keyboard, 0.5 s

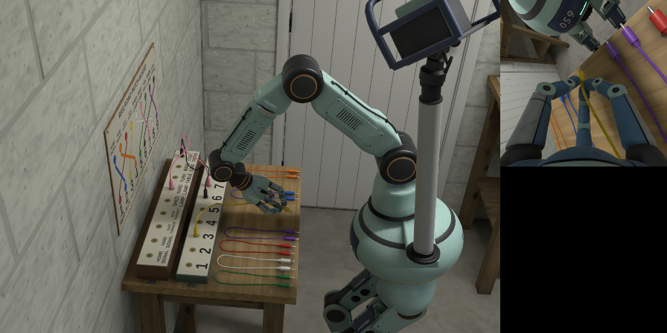R 108 1177 1469, 69 71 16, -69 71 -15, 4, tips 0 -15 148, 6 5 146, -5 4 145. Base. Camera 1239, 1 57 82, 100 -2 0

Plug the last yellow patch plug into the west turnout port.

> a4 r27 k1 x4
